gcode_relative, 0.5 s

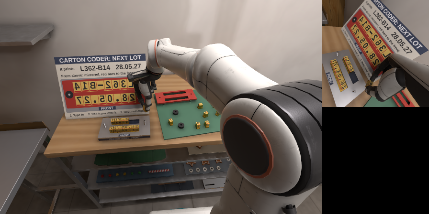R 579 187 100, -13 -6 -99, 86 50 -14, 10, tips 30 35 177, 31 71 175, 9 62 105, -14 57 94, -31 56 87. Base. Camera 24 152 593, 73 -5 -68, -7 -100 0

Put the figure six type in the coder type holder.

G91 G1 X-19.7 Y43.3 Z-10.3 A-1.5 B1.6 C-20.2 S0.0
